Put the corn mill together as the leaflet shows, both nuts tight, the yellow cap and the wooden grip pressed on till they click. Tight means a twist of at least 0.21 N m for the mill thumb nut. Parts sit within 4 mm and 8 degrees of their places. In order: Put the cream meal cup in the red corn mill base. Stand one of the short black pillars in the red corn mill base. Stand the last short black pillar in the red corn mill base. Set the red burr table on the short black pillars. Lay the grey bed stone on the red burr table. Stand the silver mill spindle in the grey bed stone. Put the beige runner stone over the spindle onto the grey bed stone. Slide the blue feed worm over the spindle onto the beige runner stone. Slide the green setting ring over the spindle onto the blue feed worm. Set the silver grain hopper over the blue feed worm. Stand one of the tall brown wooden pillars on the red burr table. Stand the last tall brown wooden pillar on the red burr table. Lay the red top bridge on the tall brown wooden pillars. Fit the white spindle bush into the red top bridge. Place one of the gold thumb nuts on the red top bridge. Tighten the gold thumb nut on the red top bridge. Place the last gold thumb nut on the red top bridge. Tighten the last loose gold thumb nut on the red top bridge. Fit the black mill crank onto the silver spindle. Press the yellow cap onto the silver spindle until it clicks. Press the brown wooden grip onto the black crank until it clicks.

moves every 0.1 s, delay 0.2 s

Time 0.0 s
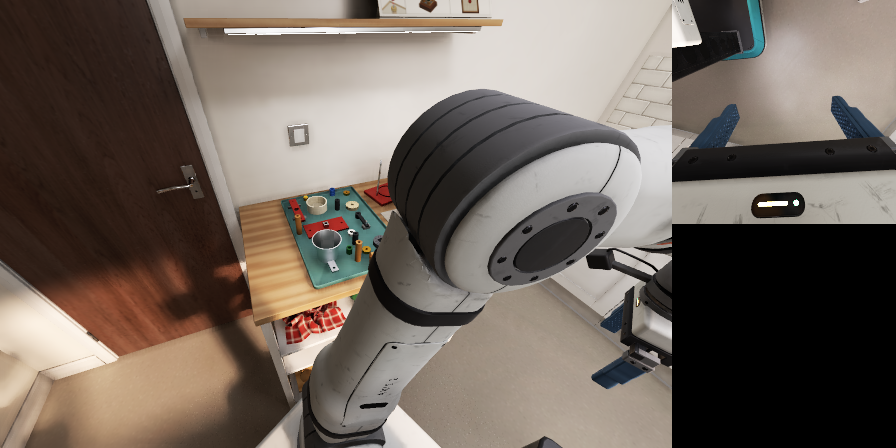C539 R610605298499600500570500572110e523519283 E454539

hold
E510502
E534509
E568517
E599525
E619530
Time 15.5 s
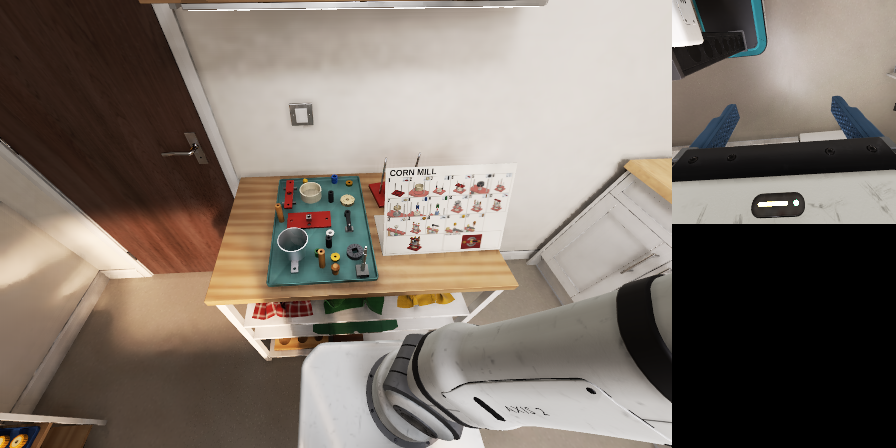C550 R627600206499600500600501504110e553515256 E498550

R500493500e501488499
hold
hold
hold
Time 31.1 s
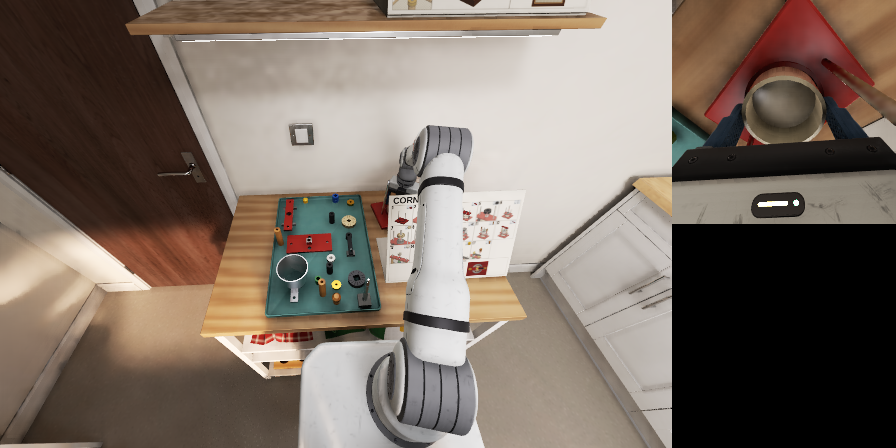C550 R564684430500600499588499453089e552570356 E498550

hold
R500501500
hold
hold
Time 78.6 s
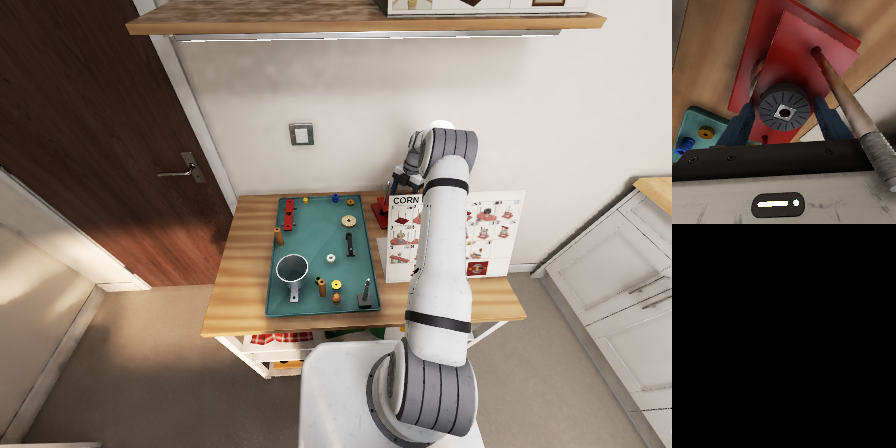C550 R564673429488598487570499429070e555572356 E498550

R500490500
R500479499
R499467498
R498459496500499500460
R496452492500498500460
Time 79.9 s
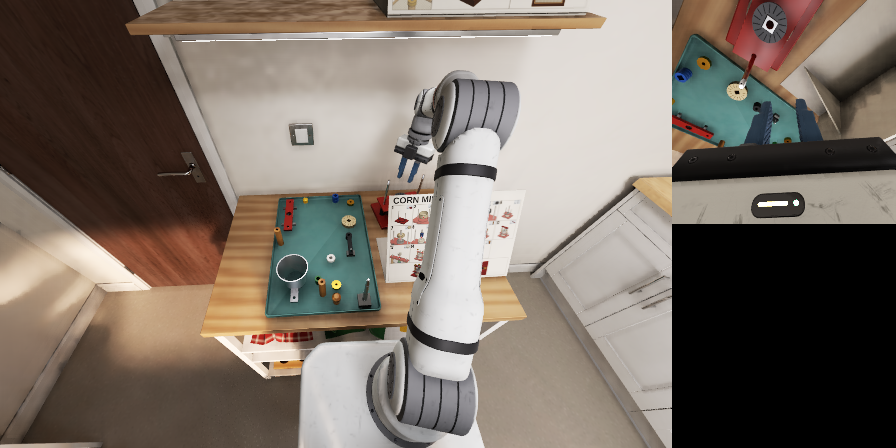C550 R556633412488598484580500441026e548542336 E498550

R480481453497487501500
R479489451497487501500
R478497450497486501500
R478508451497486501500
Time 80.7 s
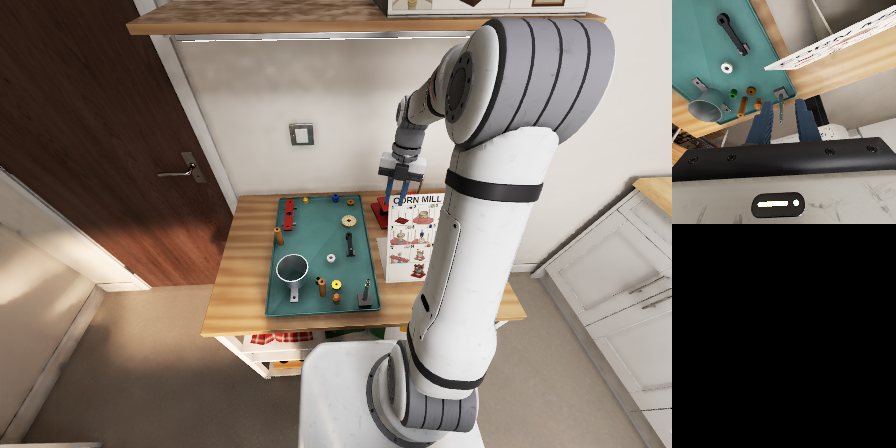C550 R539625373493596474596500473026e539522308 E498550

R481526456497488500500
R481526456497488500500
R482526457498488500500
R483525460498489501500
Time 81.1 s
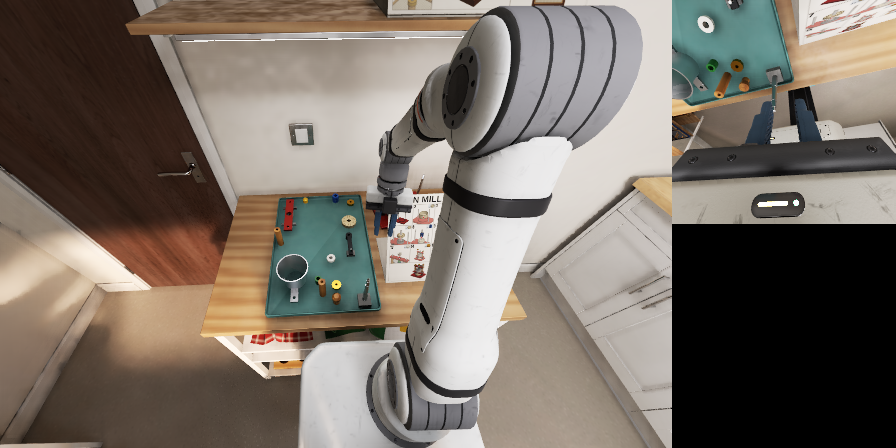C550 R531636354498595469600500491026e535519302 E498550

R485523464498491501500
R490521475498494500500
R494517486499497500500
R497509495
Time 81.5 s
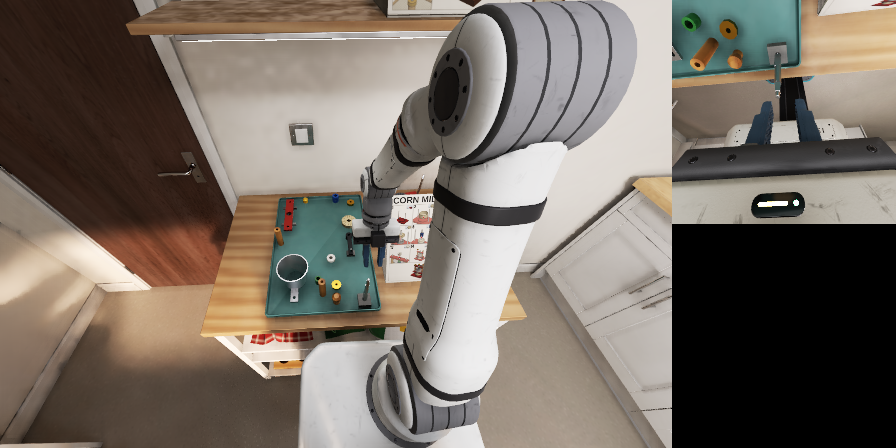C550 R524647337502594467600500507026e532518299 E498550

hold
R500500499500500500500
hold
R500501500
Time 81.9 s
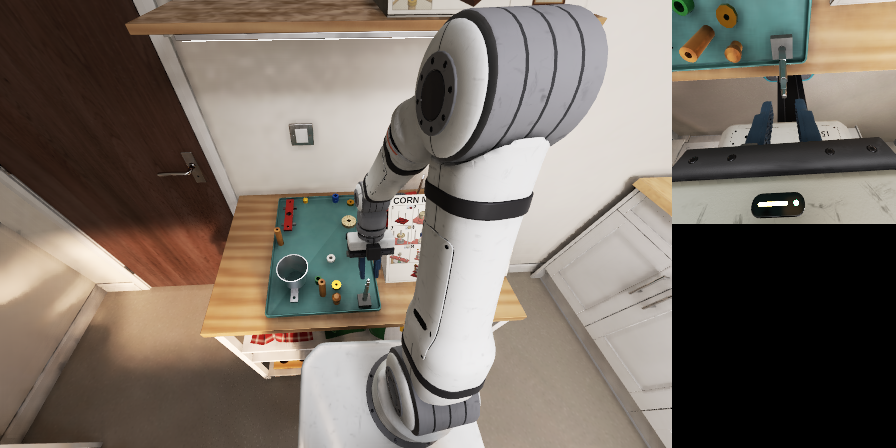C550 R523651333503594466600500510026e530519301 E498550

R501506500
R501513499
R501519499
R500521499
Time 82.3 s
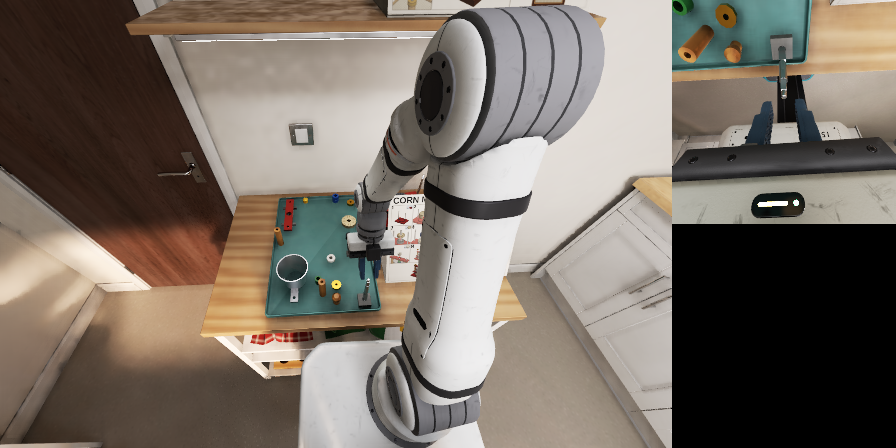C550 R523652333503594466599500510026e530520303 E498550

R500517500
R500512500
hold
hold
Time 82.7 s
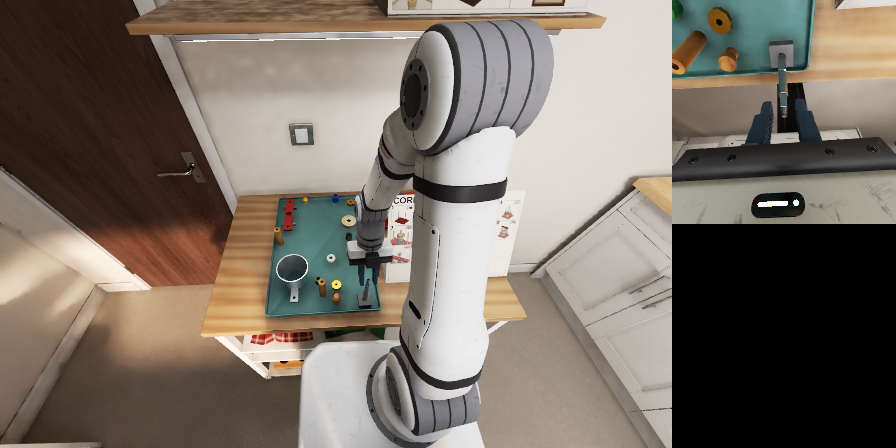C550 R523660332504594465600500510026e529523310 E498550

hold
R500500500500500500474
hold
hold
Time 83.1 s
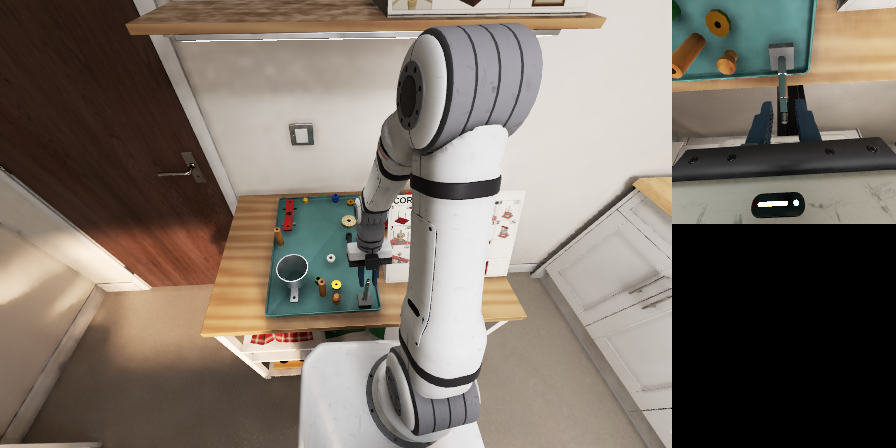C550 R523662332503594466600500510026e528524311 E498550

hold
hold
hold
hold
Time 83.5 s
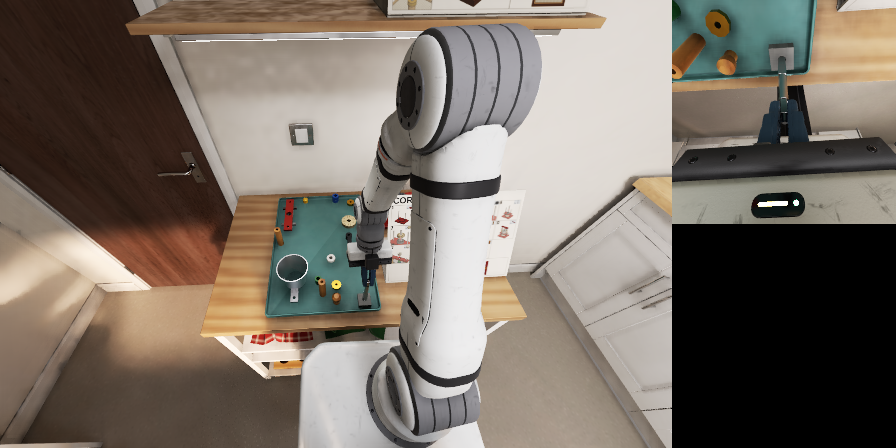C550 R523662332503594466600500510008e528524311 E498550

hold
R500492500
R500485500
R500479500
R500475503500502500500
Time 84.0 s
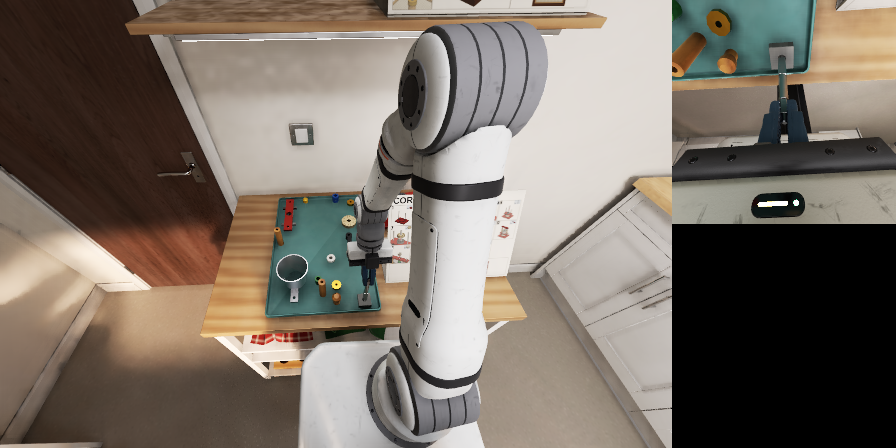C550 R523660332503594466600500510007e529523310 E498550

R501472516500506500500
R501471529500511500500
R501473541499514500500
R500477547499517500500
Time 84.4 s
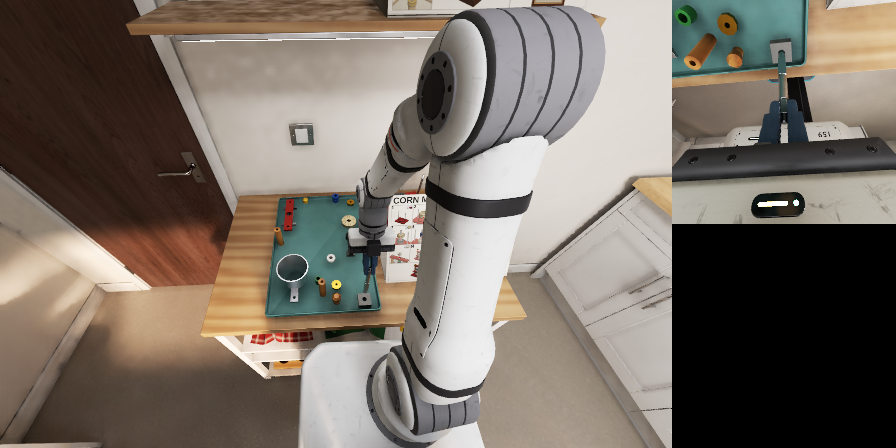C550 R523649337501594466600500504007e531520303 E498550

R500479550500518500500
R501479550501518500500
R501479550501518500500
R501480549500518500500
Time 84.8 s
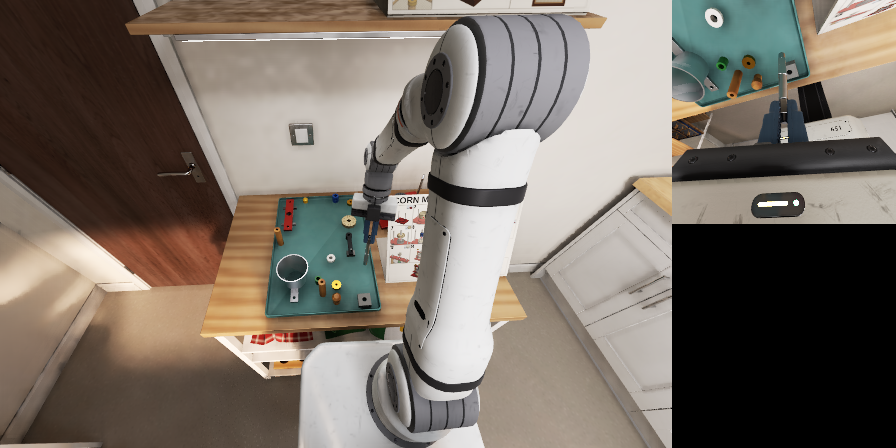C550 R523639357493594466598500479007e533521307 E498550

R502480549500518500500
R504481548500518500500
R510484545501518500500
R517489541501518500500
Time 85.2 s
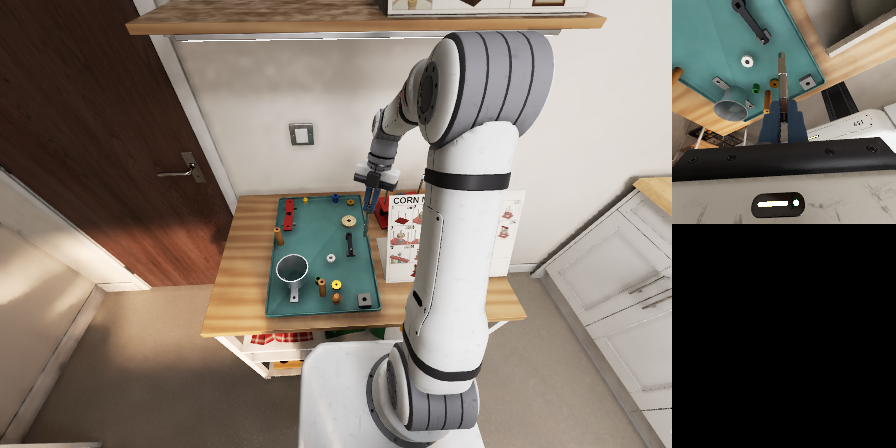C550 R524631378485594469589499454007e535526316 E498550

R525493536500518500500
R532496531500518500500
R537499528501519500500
R539501526501519500500
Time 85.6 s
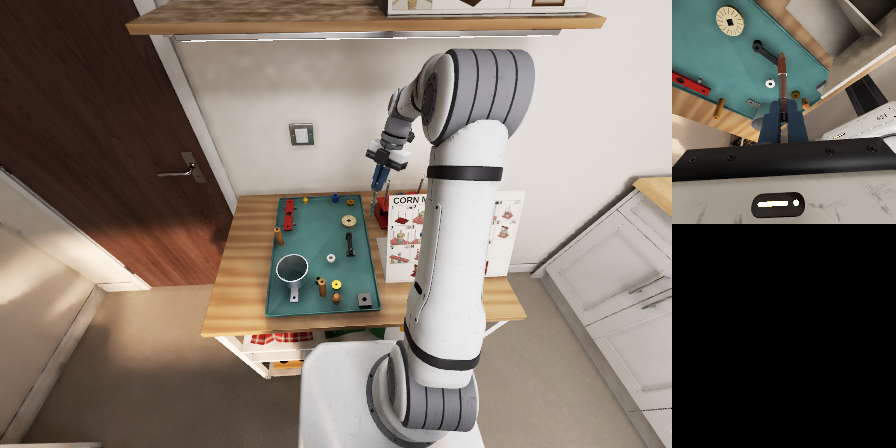C550 R532626394477594474574499433007e539531325 E498550

R540502527500518500500
R539503529500518500500
R537507533500518500500
R533512536501518500500
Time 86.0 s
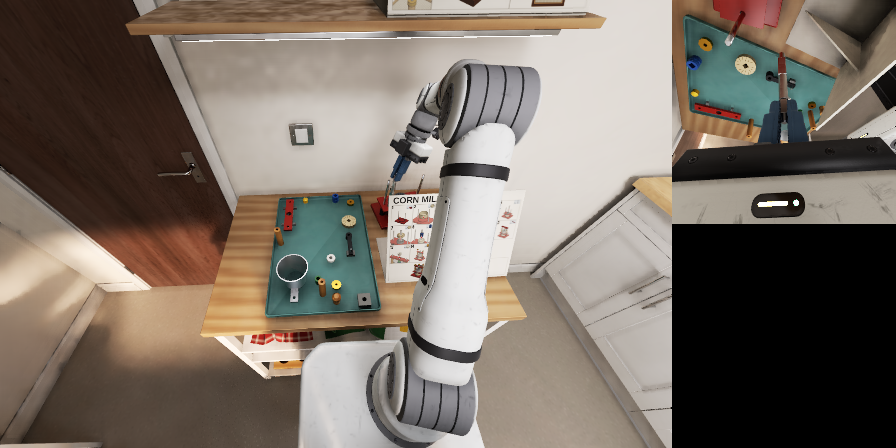C550 R548627406471594481553499415007e548537331 E498550

R525516538501515500500
R517517537500512499500
R511515530500509499500
R507511521501506500500
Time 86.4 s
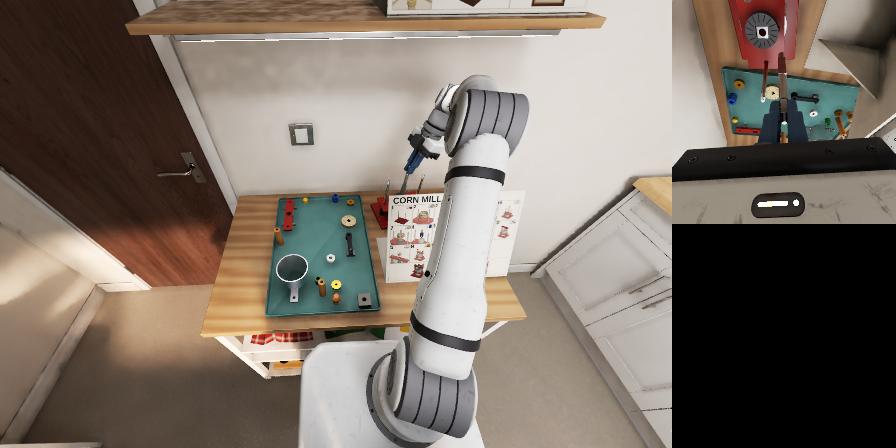C550 R561632422467594489531500405007e556548341 E498550

R503505510501503500500
hold
hold
hold
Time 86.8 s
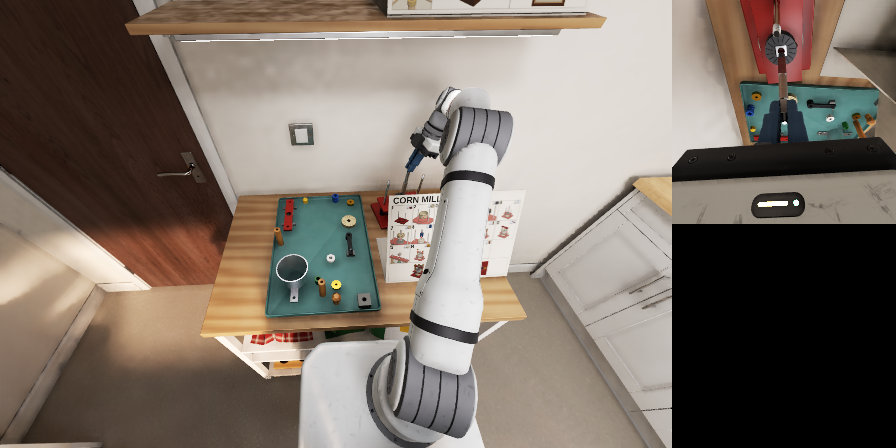C550 R564636429467594491524500403007e559558347 E498550

R501503500
R501507500
R500509500
R500509499
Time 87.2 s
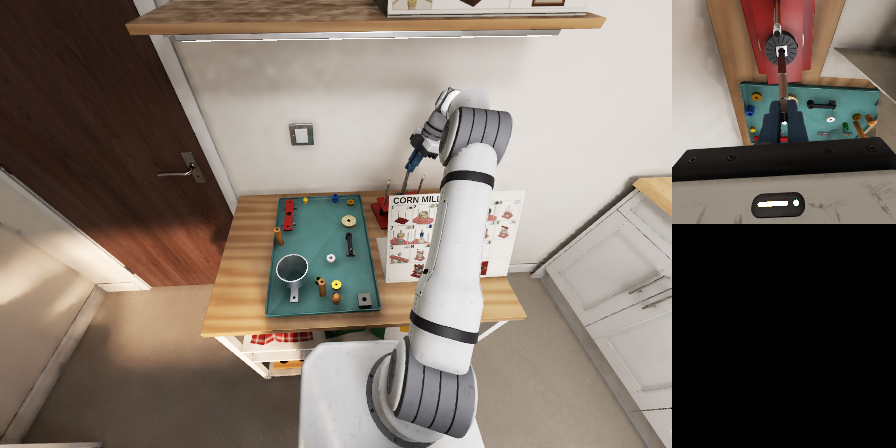C550 R564637429467594492524500403007e559558348 E498550

R500508499
R500506499
R500503500
hold
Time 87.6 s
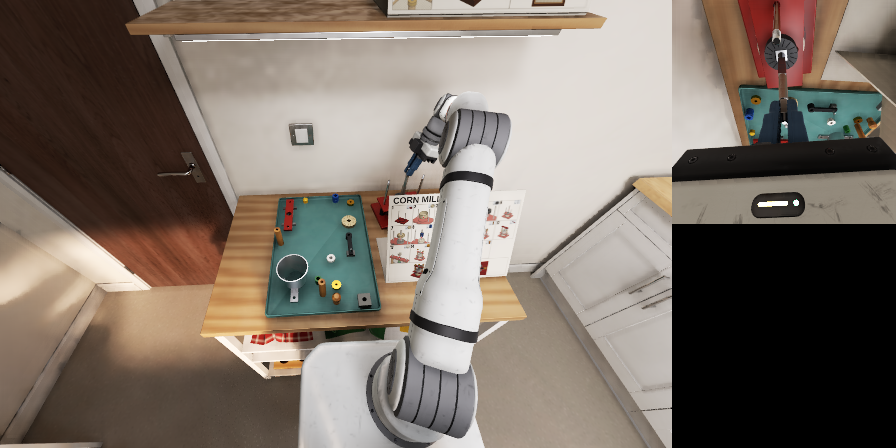C550 R564641429467594491524500403007e559559348 E498550

hold
R500503500
R500507500
R500507500
R500505500500500500515
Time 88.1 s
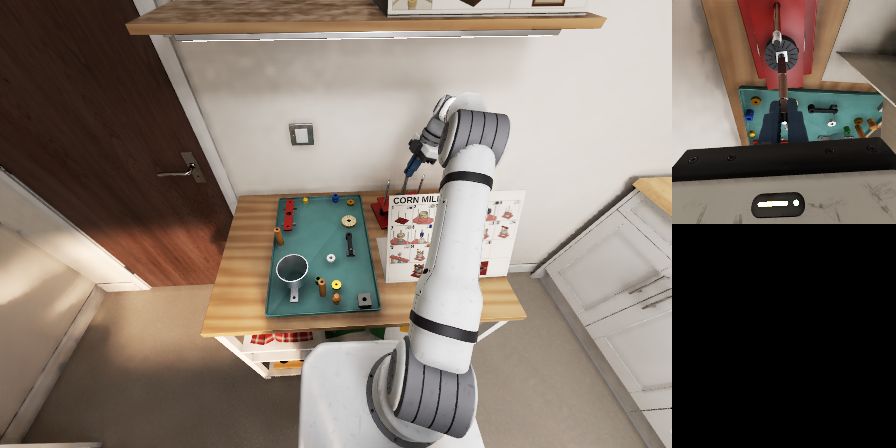C550 R564642429467594492524500403007e559559349 E498550

R500502499500500500513
hold
hold
hold
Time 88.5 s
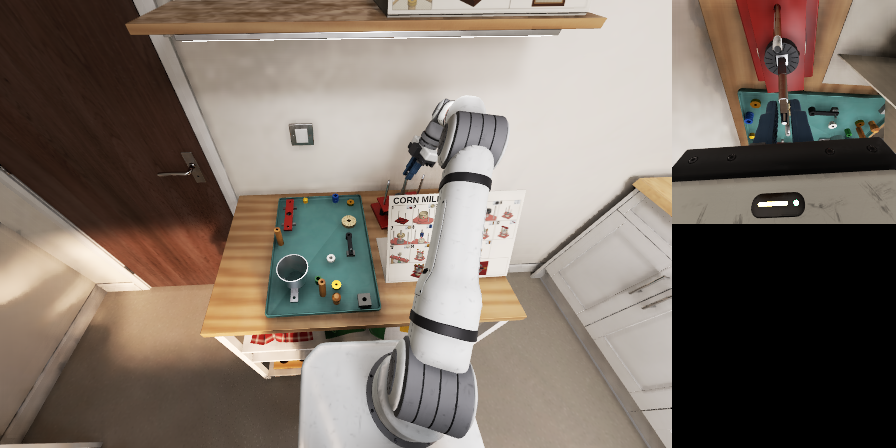C550 R564645429467594491524500403019e559560349 E498550

hold
R500491500
R500481500500500500540
R497472498500498500540
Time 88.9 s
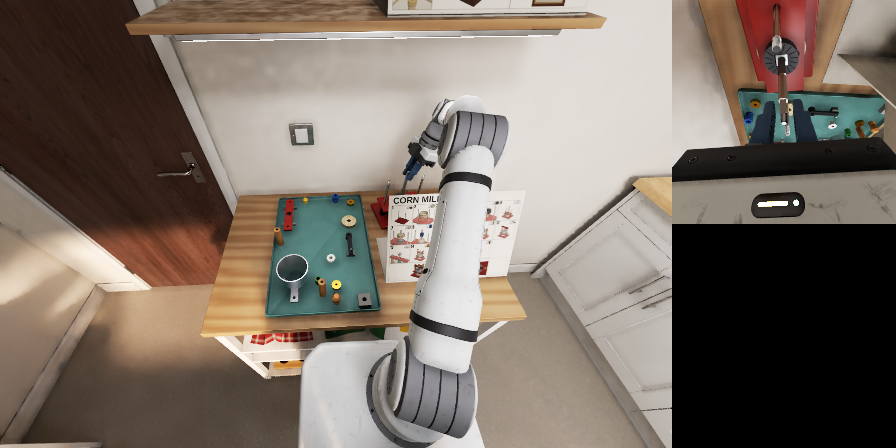C550 R564644429467594491524500403020e559560349 E498550

R491471497500496501540
R477485494499490502540
R465501490499485502540
R458513488499483502500
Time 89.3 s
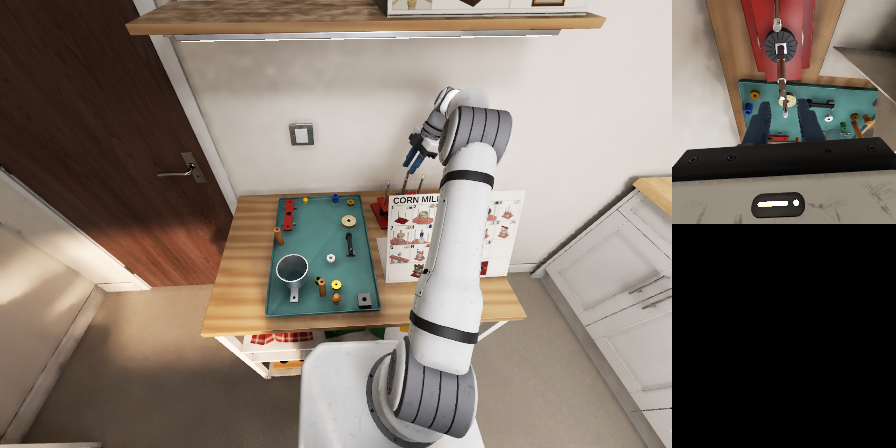C550 R562635429467594491527500404035e558557347 E498550

R458517488499482502500
R460524488499482502500
R461531489498483502500
R463536489498485502500
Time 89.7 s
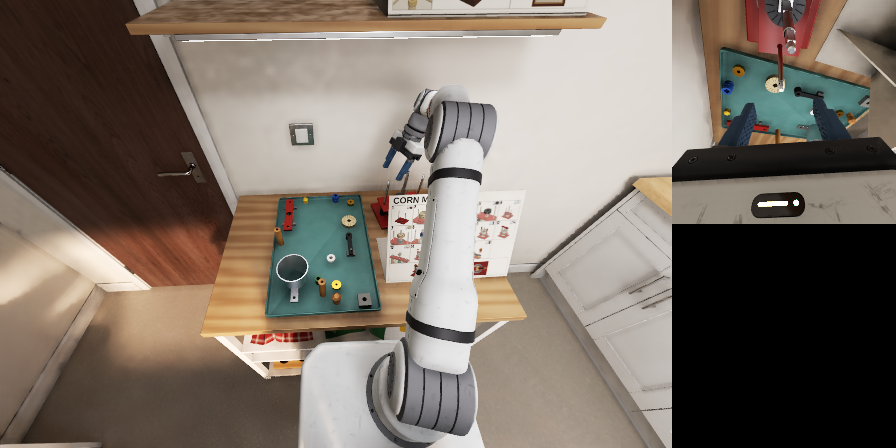C550 R546638424467593482548500413071e550555348 E498550

R466537490499485502500
R468538490499486502500
R469539491499486502500
R471542491498487501500
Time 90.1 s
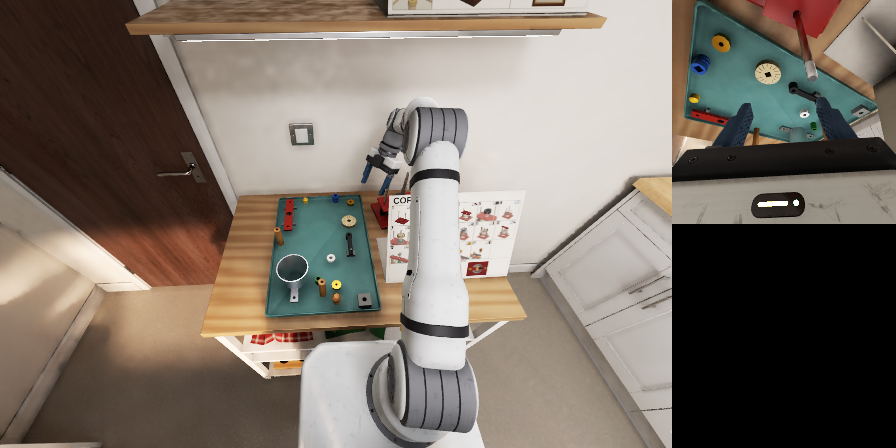C550 R530652419470591472568499426075e542560352 E498550

R474543492498489501500
R478542494499491501500
R482538495500492501500
R488530497500495501500
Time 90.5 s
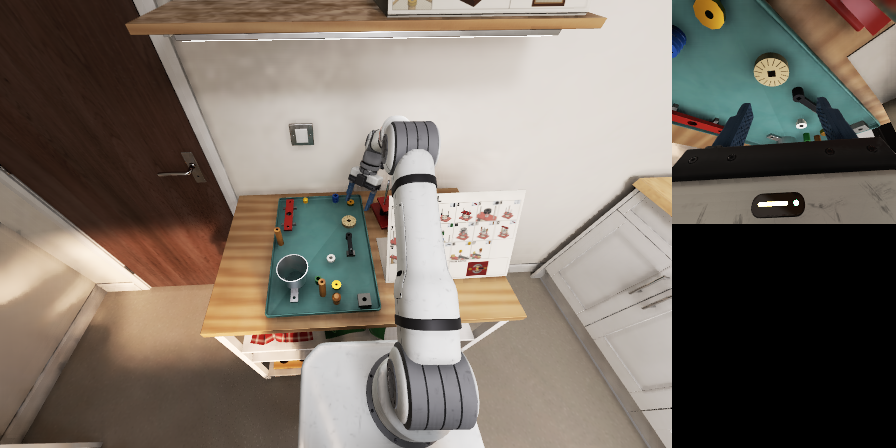C550 R518670416475590464580499441075e535569357 E498550

R494521498
R499510499500499500500
R500503499
hold
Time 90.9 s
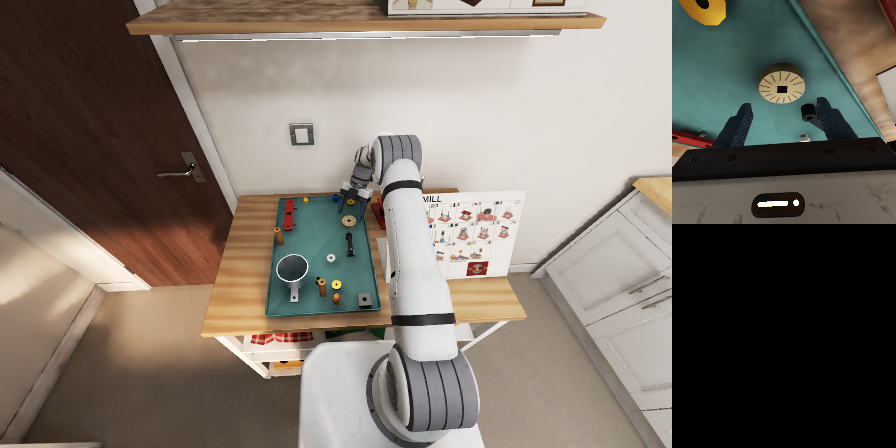C550 R513683414476589462585500447075e531578361 E498550

hold
R500507500
R500514500
R500516500
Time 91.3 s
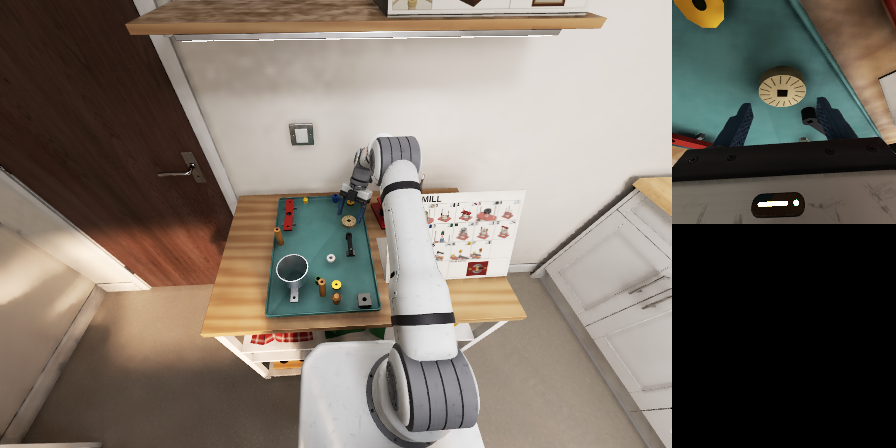C550 R513684414477589462585500448075e531578361 E498550

R500512500
R500507500
hold
hold
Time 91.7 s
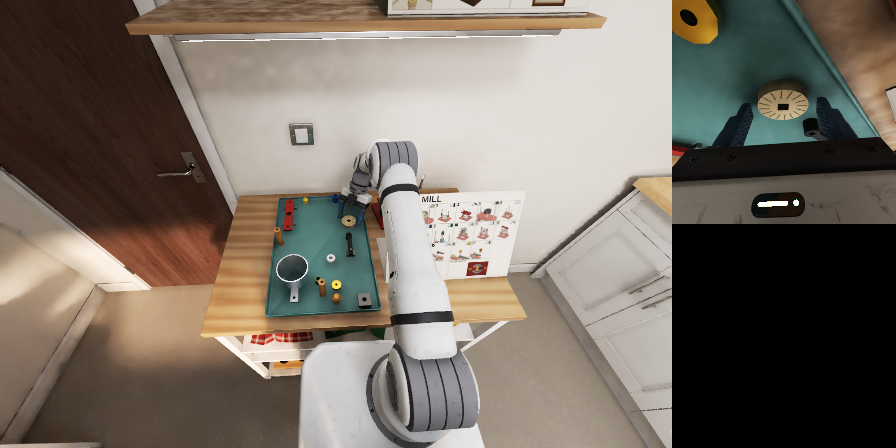C550 R513690414477589461585500448075e531582362 E498550

R500499500500500500460
R500499499500500500460
R500500499500500500460
R500500500500500500460
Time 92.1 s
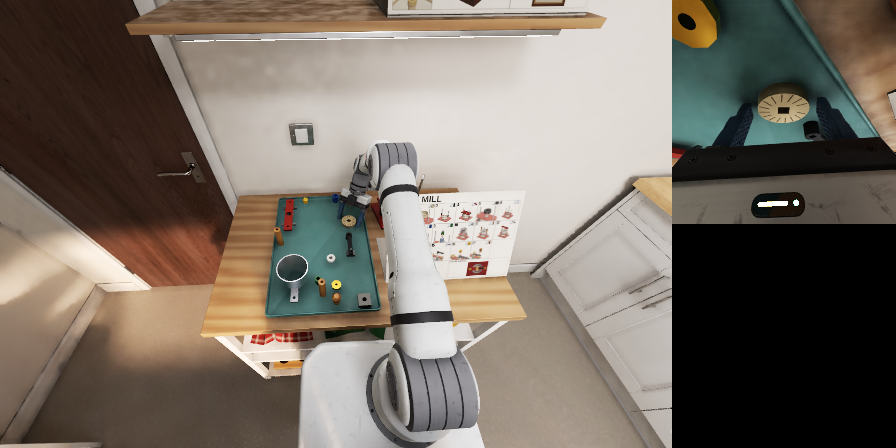C550 R513691414477589462585500448072e531583362 E498550

R500500500500500500460
R500499500500500500490
R500499500500500500490
R500500500500500500490
hold
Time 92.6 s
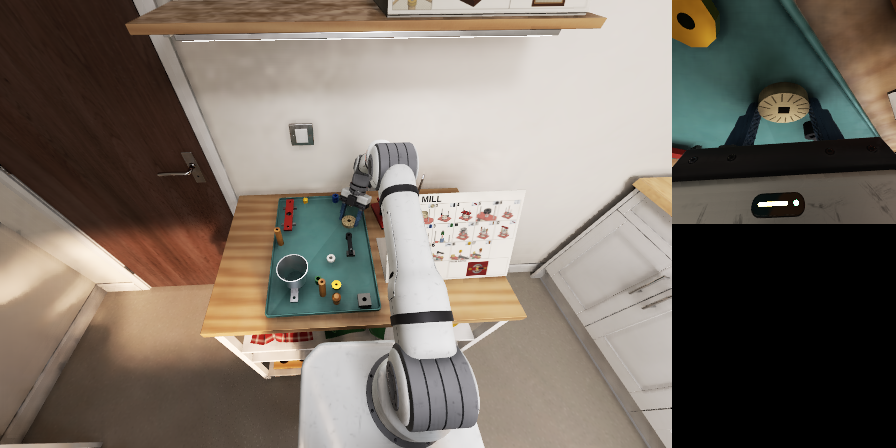C550 R513691414477589461585500448056e531583362 E498550

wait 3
R502487500500504500500
R505474500500508500500
R509463501501512500500
R512460500500516500500
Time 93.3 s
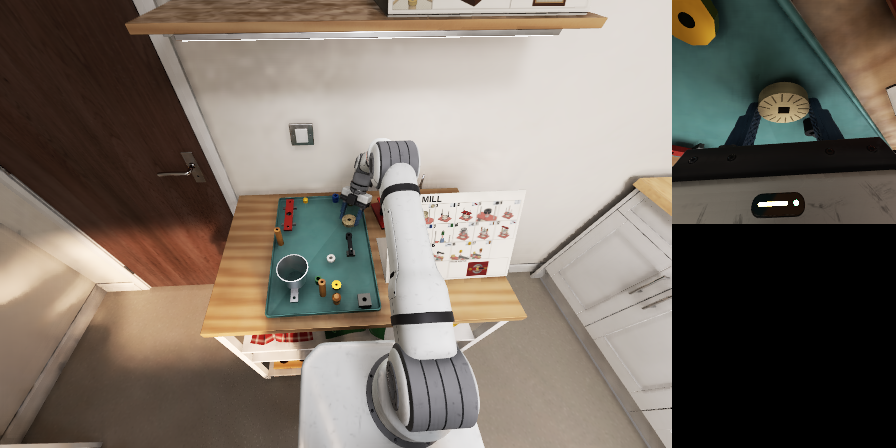C550 R513687414475589462583500444056e531581362 E498550

R513458501500519500500
R513459501499519500500
R513459501499519500500
R514461501500519500500
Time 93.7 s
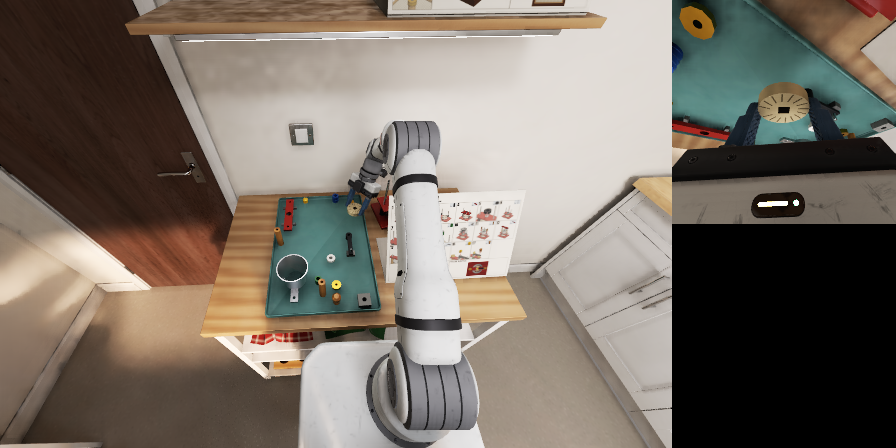C550 R518671415467590470567500426056e536568356 E498550

R514467502500519501500
R514473501500519500500
R514478502500519500500
R514480502500519500500
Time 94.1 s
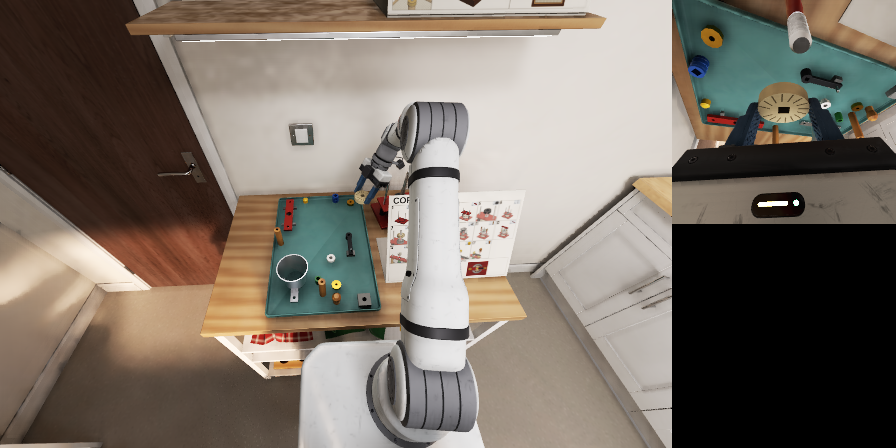C550 R524656416460589480544500410056e541556349 E498550

R515481502500519500500
R515481502500519500500
R515481502500519500500
R514482501500519500500
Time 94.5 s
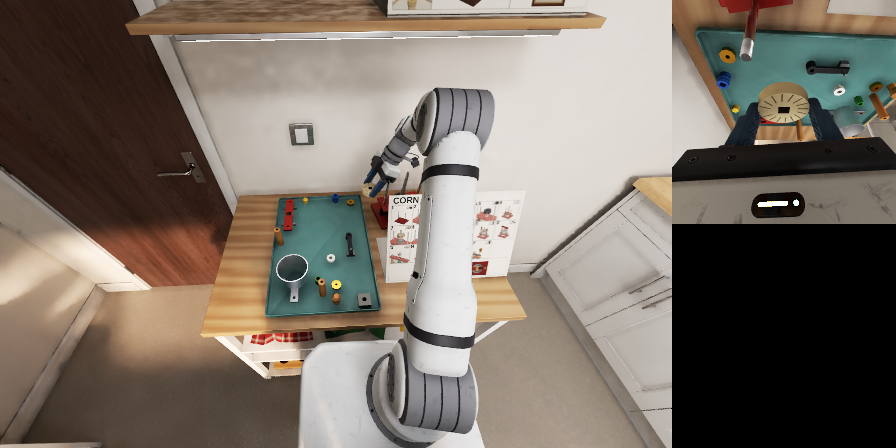C550 R530648416456590492517500402056e545548343 E498550

R515483502500520500500
R515485502500519500500
R515487502500519500500
R515490502500519500500
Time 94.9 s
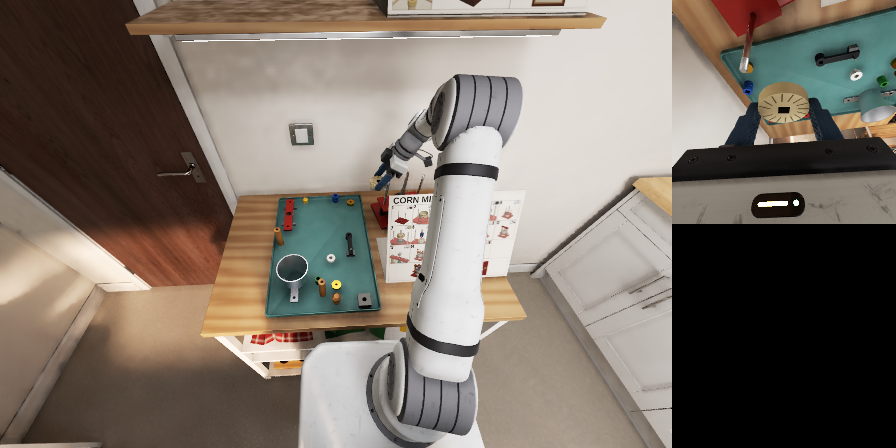C550 R536640417456590504489499401056e548542336 E498550

R515493501500519500500
R516494501500519500500
R517494502500519500500
R516494502500519499500
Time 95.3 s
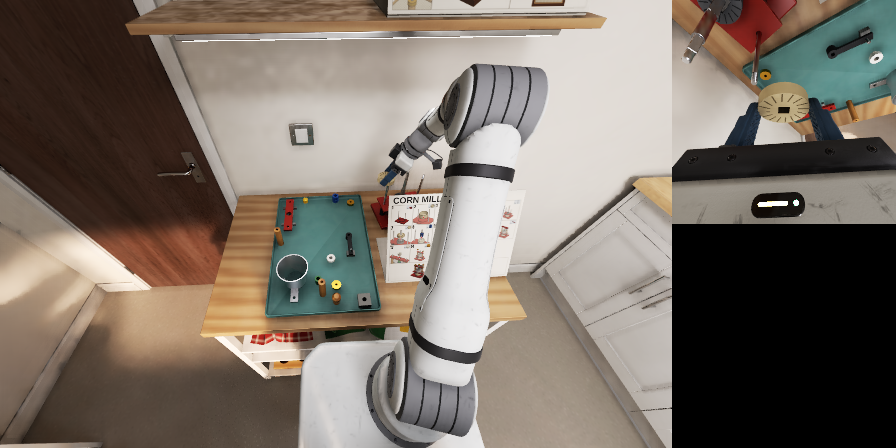C550 R542637418459590516462499408056e550537331 E498550

R516495501500520499500
R516495501500520500500
R517494501501519500500
R517494501500519500500
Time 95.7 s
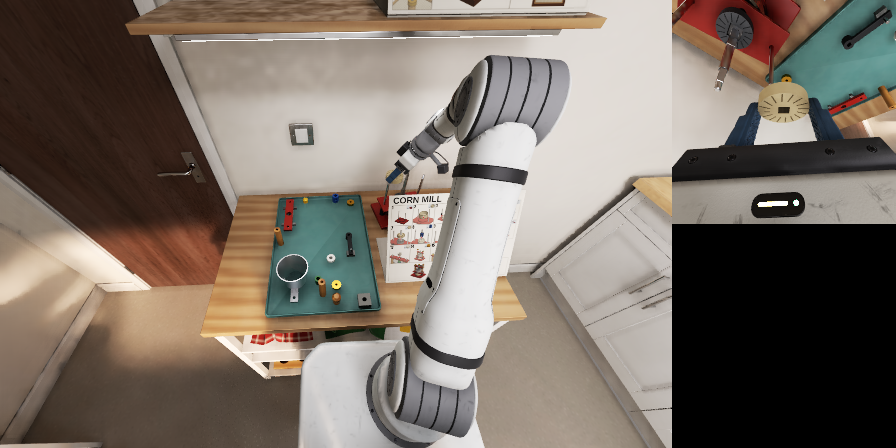C550 R549635419466590527437499423056e551534326 E498550

R516494501500519500500
R516495501500519499500
R516496501500518499500
R514497501500516500500
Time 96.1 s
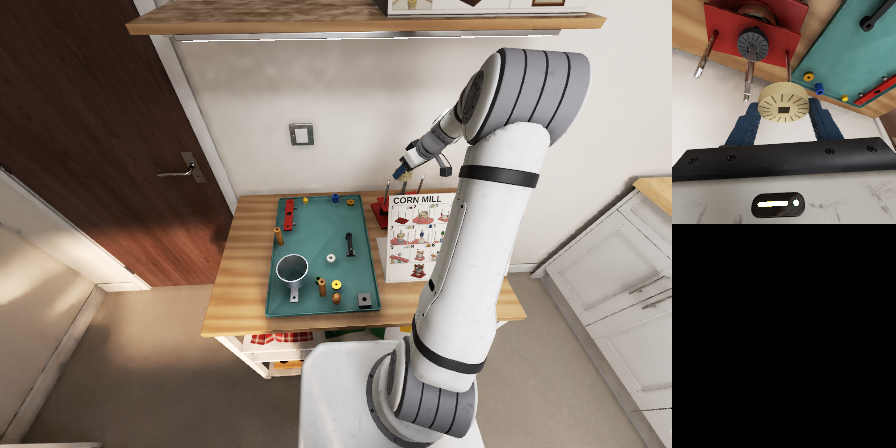C550 R556633419474590536418499443056e551531322 E498550

R510503500500512500500
R507507500500508500500
R503505500
hold
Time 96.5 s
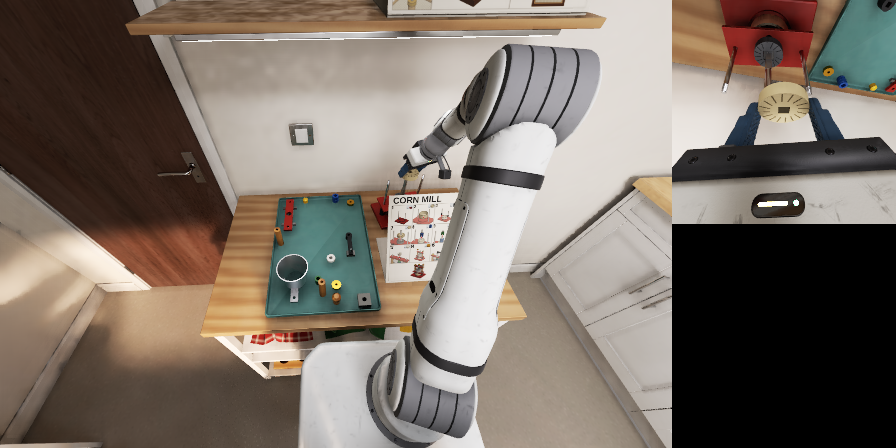C550 R561633420483590540408500462056e551530320 E498550

R500500499
hold
R501500502
R502500511
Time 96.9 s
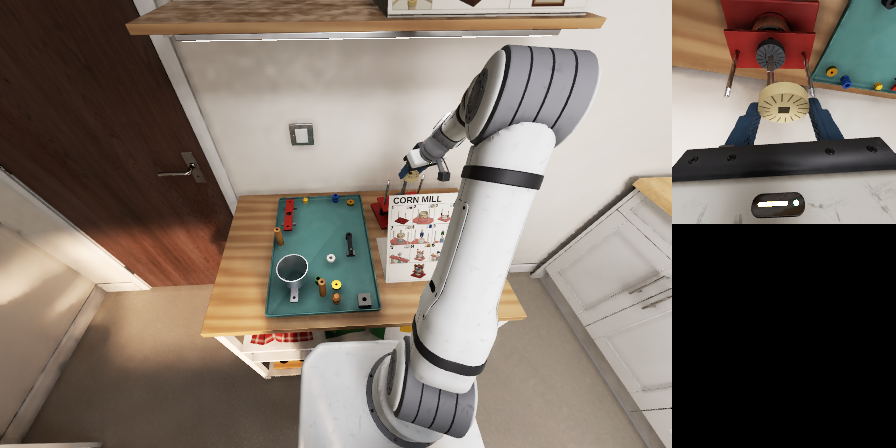C550 R562634420484590541407500463056e551530321 E498550

R504500520
R504501524
R504501522
R502501514
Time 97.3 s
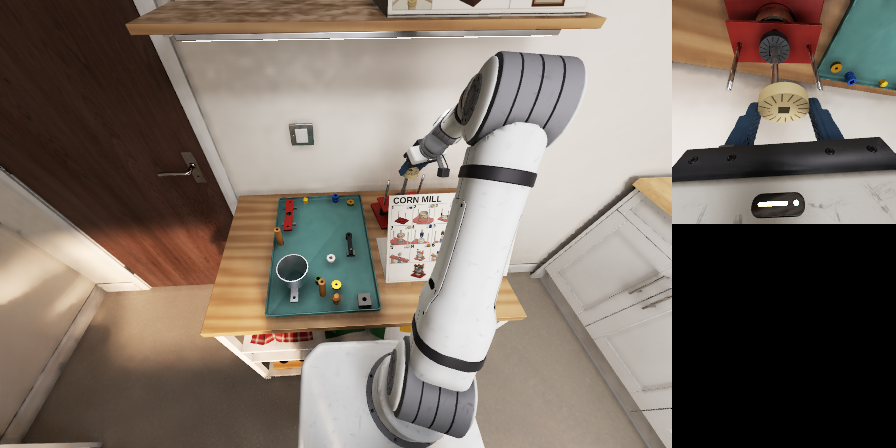C550 R563634425483590540407499463056e552532324 E498550

R501501506501501500500
R500502502
R500502500
R500504500
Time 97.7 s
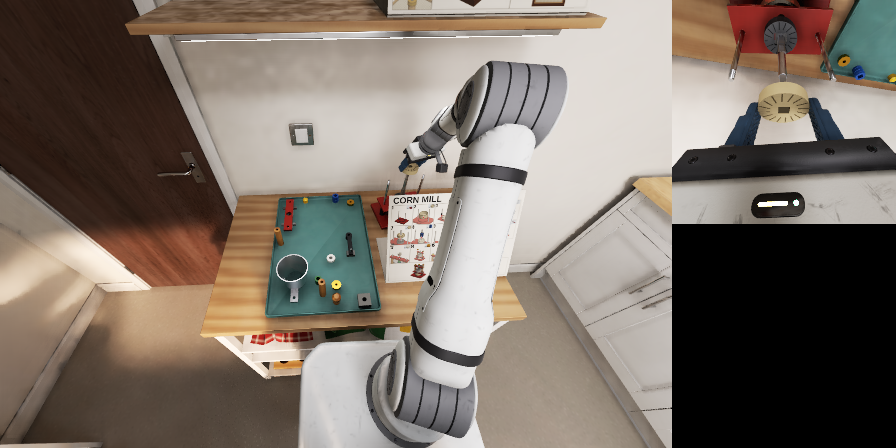C550 R564635430484590541407500464056e553536328 E498550

R500506500
R500511499
R500517499
R500518500
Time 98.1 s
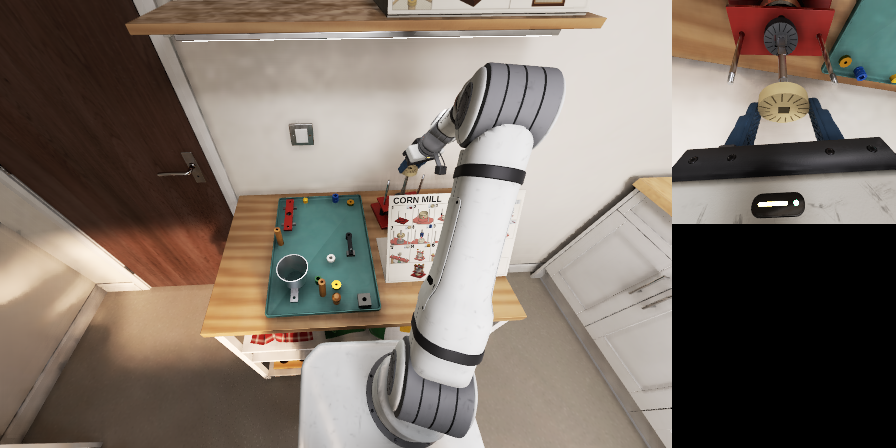C550 R564637431484590541407500464056e553536329 E498550

R500514500
R500509500
R500508499
R500512500
